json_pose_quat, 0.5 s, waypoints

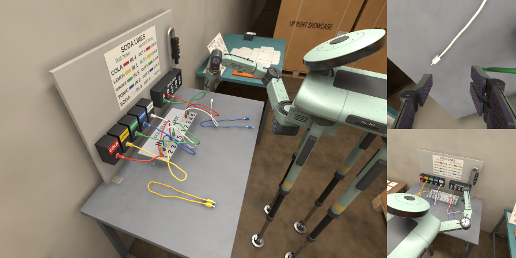R 771 -190 173, 20 -16 -97, 39 92 -7, 56. Base. Camera 170 938 915, 41 -62 -66, -84 -55 -1
{"arm": {"position": [0.771, -0.190, 0.173], "rotation": [0.113, 0.194, 0.973, -0.059], "gripper": 0.056}, "base": [0.000, 0.000, 0.000]}

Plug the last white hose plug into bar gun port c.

{"arm": {"position": [0.788, -0.243, 0.123], "rotation": [0.073, 0.521, 0.849, -0.047]}}
